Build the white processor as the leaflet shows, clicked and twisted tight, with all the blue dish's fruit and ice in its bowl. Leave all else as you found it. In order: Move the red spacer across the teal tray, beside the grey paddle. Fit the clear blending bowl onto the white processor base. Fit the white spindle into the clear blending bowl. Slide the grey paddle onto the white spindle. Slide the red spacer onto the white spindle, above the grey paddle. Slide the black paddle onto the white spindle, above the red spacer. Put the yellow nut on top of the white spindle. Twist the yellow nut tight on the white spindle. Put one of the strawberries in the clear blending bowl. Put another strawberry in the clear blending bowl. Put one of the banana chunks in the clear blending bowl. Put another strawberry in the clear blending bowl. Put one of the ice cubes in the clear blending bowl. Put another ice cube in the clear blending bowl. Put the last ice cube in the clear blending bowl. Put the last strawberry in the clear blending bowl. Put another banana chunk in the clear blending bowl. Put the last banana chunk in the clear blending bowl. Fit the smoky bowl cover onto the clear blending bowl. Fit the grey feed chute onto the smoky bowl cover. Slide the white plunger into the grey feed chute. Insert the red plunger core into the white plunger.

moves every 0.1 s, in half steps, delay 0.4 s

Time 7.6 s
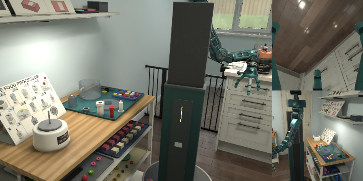C520 R694637640500600500531500595148t500416653i573542653m427542653e636577640

B500500563
B500500568
B500500573
B500500576
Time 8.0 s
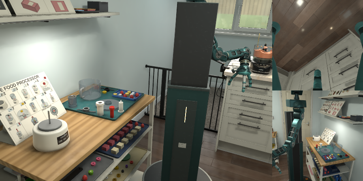C520 R688637657500600500515500599148t500416653i573542653m427542653e630577648

B500500579
B500500581
R499500501 B500500583
B500500584
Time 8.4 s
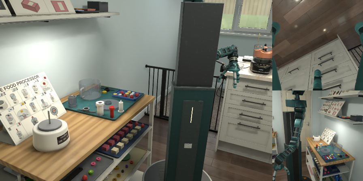C520 R675637679500600500494500600148t500416653i573542653m427542653e621577657

B500500584
B500500583
B500500582
B500500580
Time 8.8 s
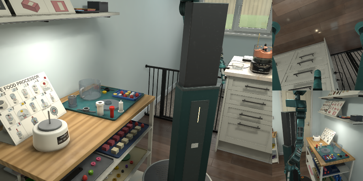C520 R654637699500600500469500595148t500416653i573542653m427542653e608577664

B500500578
B500500574
B500500570
B500500565
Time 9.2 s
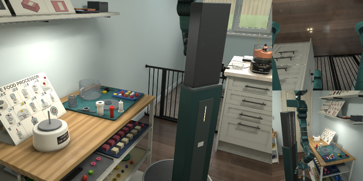C520 R630637713500600500447500585148t500416653i573542653m427542653e593577668

B500500560
R501500499 B500500554
B500500548
B500500541
